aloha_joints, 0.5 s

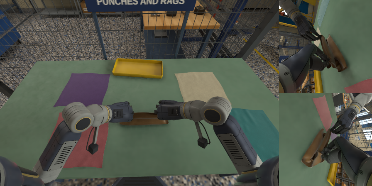R joints 80 34 -92 128 58 -75 -66, 380 -105 950, 52 4 -85, -5 100 1, 0, tips 15 37 125, 22 50 126, 5 51 126, -13 47 121, -28 49 110. L joints 74 24 -95 131 39 -78 -56, 373 63 949, 53 1 -85, -5 100 -2, 0, tips 13 -39 124, 21 -50 126, 6 -50 126, -13 -47 122, -28 -49 109. Torso joints 599. Base. Head 0 52. Camera 107 -1 1453, 61 0 -79, 0 -100 0
[1.293, 0.413, -1.666, 2.291, 0.682, -1.360, -0.974, 0.00, 0.013, -0.039, 0.124, 0.021, -0.050, 0.126, 0.006, -0.050, 0.126, -0.013, -0.047, 0.122, -0.028, -0.049, 0.109, 1.402, 0.595, -1.603, 2.238, 1.014, -1.315, -1.150, 0.00, 0.015, 0.037, 0.125, 0.022, 0.050, 0.126, 0.005, 0.051, 0.126, -0.013, 0.047, 0.121, -0.028, 0.049, 0.110, 0.599, 0.000, 0.000, 0.000, -0.001, 0.909]

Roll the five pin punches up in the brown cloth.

[1.668, 0.680, -2.345, 2.362, 0.364, -0.892, -0.800, 0.00, 0.019, -0.070, 0.108, 0.019, -0.031, 0.117, 0.005, -0.039, 0.120, -0.013, -0.048, 0.121, -0.028, -0.049, 0.109, 1.850, 0.757, -2.195, 2.325, 0.889, -0.887, -1.287, 0.00, 0.019, 0.071, 0.109, 0.018, 0.031, 0.117, 0.005, 0.040, 0.121, -0.013, 0.048, 0.121, -0.028, 0.049, 0.110, 0.598, 0.000, 0.000, 0.000, -0.001, 0.910]
